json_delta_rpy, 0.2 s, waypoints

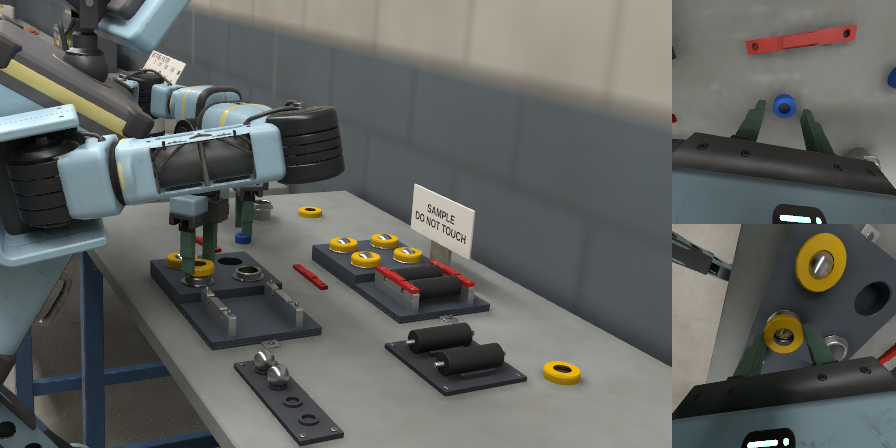R 302 -30 67, -1 -1 -100, 67 74 -1, 52. L 445 270 35, -1 0 -100, -1 100 0, 49. Base. Camera 53 -1456 564, 31 91 -28, 95 -31 6

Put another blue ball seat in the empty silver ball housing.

{"right": {"position": {"x": 0.0, "y": 0.0, "z": -11.0}, "rotation": {"roll": 0.1, "pitch": 0.0, "yaw": -0.1}, "grip": 0.39}, "left": {"position": {"x": 0.0, "y": 0.0, "z": -11.0}, "rotation": {"roll": -0.1, "pitch": 0.0, "yaw": 0.1}}, "base": {"forward": 0.0, "left": -0.1, "turn_left": 0.0}}
